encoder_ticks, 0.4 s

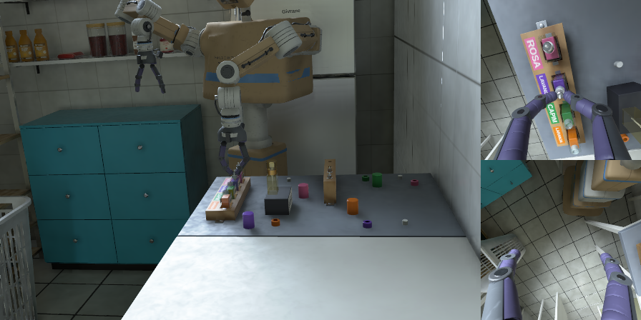R joints 132 42 -105 126 -83 33 82, 308 -269 307, 0 0 -100, 0 100 0, 126, tips 0 -74 146, 0 74 147. L joints 99 21 -126 72 -60 19 72, 467 262 92, -2 -3 -100, -31 95 -2, 8, tips 0 12 146, 0 -13 147. Torso joints 563. Base. Camera 1704 1317 581, -74 -61 -27, -62 78 -7
3551,2525,857,3482,1102,2420,2984,126,0,-74,146,0,74,147,3173,2286,616,2868,1370,2265,2864,8,0,12,146,0,-13,147,563,0,0,2048

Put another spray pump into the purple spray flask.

3551,2524,857,3481,1102,2420,2984,126,0,-74,146,0,74,147,3171,2285,615,2865,1372,2263,2864,15,0,16,146,0,-17,147,563,0,0,2048
